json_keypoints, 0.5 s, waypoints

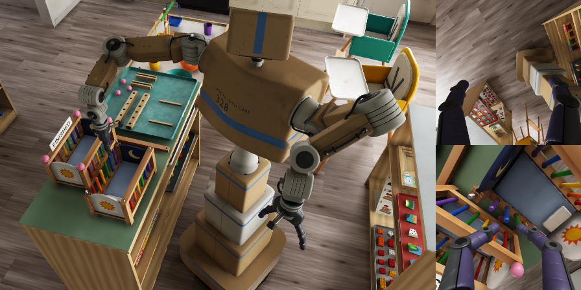R 390 -436 206, 0 0 -100, 41 91 0, 26, tips 0 -22 146, 0 21 147. L 325 373 455, 0 0 -100, 0 -100 0, 126, tips 0 75 146, 0 -74 147. Base. Camera 861 561 1439, -50 -42 -76, -67 74 4
{"right": {"points": [390.5, -436.7, 325.7, 380.8, -457.3, 205.7, 399.8, -415.0, 205.8], "thumb": [0.0, -21.9, 146.3], "index": [0.0, 21.0, 146.7]}, "left": {"points": [325.1, 373.3, 574.9, 325.0, 300.4, 454.9, 324.9, 446.5, 455.0], "thumb": [0.0, 74.5, 146.0], "index": [0.0, -74.1, 146.5]}, "base": [0.0, 0.0, 0.000]}

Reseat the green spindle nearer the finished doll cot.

{"right": {"points": [428.1, -422.2, 310.8, 421.9, -444.0, 190.8, 435.5, -400.4, 190.8], "thumb": [0.0, -22.6, 146.2], "index": [0.0, 20.5, 146.6]}, "left": {"points": [324.7, 373.6, 575.2, 324.6, 300.5, 455.2, 324.5, 446.6, 455.2]}, "base": [0.7, 0.3, -0.001]}
